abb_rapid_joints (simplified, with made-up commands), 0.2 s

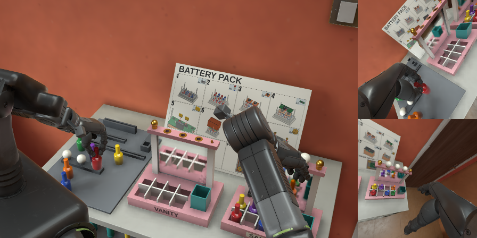R joints 106 63 -73 117 -107 98 -116, 458 -291 343, 0 0 -100, 96 -26 0, 96, tips 15 -12 123, 21 106 124, 4 106 125, -13 107 122, -28 104 102. L joints 93 77 -96 139 52 -68 66, 382 260 159, -1 0 -100, -100 6 1, 6, tips 15 -37 124, 24 -57 126, 6 -59 125, -10 -42 56, -22 -42 51. Torso joints 264. Camera -201 -626 1039, 59 55 -59, 68 -73 -1
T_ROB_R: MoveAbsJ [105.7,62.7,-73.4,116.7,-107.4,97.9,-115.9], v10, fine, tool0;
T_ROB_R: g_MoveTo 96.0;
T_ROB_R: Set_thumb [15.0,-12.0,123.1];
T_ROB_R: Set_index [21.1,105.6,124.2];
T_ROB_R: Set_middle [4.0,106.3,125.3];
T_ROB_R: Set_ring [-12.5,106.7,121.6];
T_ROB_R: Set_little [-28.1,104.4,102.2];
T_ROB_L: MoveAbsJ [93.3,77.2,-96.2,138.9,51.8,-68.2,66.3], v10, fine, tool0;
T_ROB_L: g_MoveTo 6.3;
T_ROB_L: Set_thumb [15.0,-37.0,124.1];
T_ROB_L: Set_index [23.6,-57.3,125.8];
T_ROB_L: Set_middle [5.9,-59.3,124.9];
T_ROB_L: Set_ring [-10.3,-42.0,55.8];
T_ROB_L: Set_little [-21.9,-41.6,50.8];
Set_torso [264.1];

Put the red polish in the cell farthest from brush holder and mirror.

T_ROB_R: MoveAbsJ [105.6,62.7,-73.4,116.7,-107.4,97.9,-115.9], v10, fine, tool0;
T_ROB_L: MoveAbsJ [92.7,64.8,-97.6,135.7,48.0,-71.5,74.1], v300, fine, tool0;
T_ROB_L: g_MoveTo 0.0;
T_ROB_L: Set_thumb [15.9,-48.6,120.0];
T_ROB_L: Set_index [22.2,-50.3,123.4];
T_ROB_L: Set_middle [5.4,-53.7,123.1];
T_ROB_L: Set_ring [-10.2,-43.5,55.3];
T_ROB_L: Set_little [-21.5,-41.6,50.7];
